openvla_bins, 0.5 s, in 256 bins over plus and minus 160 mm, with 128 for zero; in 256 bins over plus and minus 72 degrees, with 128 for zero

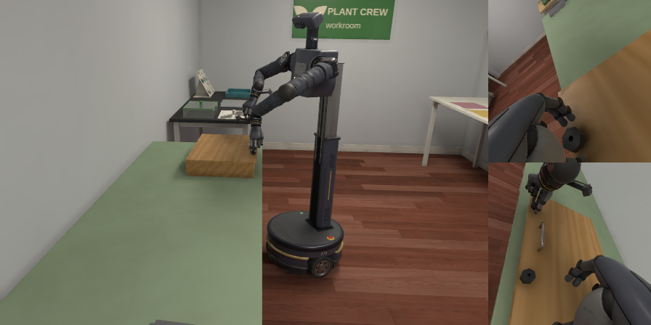R 45 -284 2515, -2 94 33, -54 27 -80, 61, tips 15 9 125, 23 85 126, 6 85 125, -10 40 66, -21 39 60. L 51 -67 2214, -2 94 33, -2 -33 94, 52, tips 15 -13 124, 24 -80 125, 6 -80 125, -10 -40 66, -22 -39 59. Base. Camera 1588, 2 -94 -33

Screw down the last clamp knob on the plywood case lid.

128 128 128 128 128 128 164 128 128 128 128 128 128 128 128 128 128 128 128 128 128 128 129 128 128 129 55 102 138 128 128 128 128 128 128 128 128 128 128 128 128 128 128 128 128 128 128
